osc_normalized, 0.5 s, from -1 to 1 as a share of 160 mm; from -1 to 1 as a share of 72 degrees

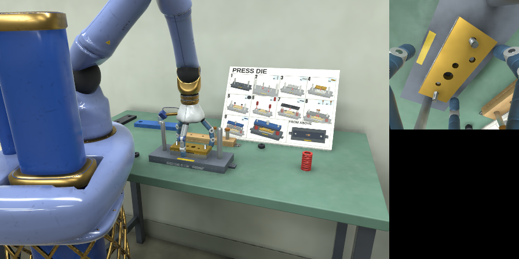R 194 -293 57, 1 0 -100, 94 -35 1, 118, tips 0 -67 146, 58 34 146, -58 34 147. Base. Camera -790 -335 469, 94 3 -34, 2 -100 -3

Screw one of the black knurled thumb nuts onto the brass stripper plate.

[0.030, -0.009, 0.136, 0.000, 0.000, 0.000, -0.49, 0.000, 0.032, 0.000, -0.024, -0.021, -0.001, 0.027, -0.020, -0.001, 0.000, 0.000, 0.000]
